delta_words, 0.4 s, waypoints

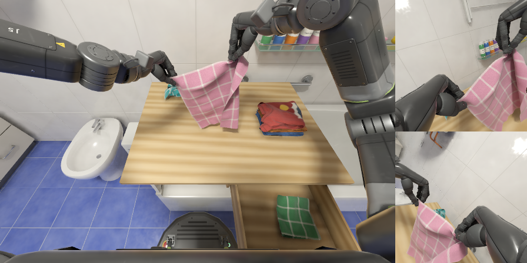R 101 195 417, -16 95 28, -46 -32 83, 0, tips 14 42 124, 22 49 125, 4 48 127, -13 47 121, -28 49 109. L -79 275 421, 46 85 26, -19 39 -90, 0, tips 14 -40 125, 21 -52 126, 4 -51 126, -12 -47 121, -28 -49 110. Base. Head 0 50. Camera 1366, 0 80 61, 100 0 0

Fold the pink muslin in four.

R down 8 near 7 tipaway 1 cw 5t502513495i499494497m500496497r500501500l500500500 L left 8 up 14 near 7 tipaway 1 ccw 2 tipleft 8t501486495i499510496m500505498r500500500l500500500 B500500500
